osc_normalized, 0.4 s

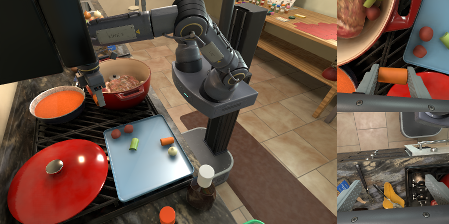R 266 -346 302, 0 0 -100, 0 100 0, 110. L 592 148 141, 0 0 -100, -19 98 0, 47. Base. Camera 575 742 575, -29 -67 -68, -92 40 0

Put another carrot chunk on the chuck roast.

[0.000, 0.000, 0.000, 0.000, 0.000, 0.000, -1.00, -0.007, -0.550, 0.050, 0.004, -0.002, 0.094, 0.23, 0.000, 0.000, 0.000]
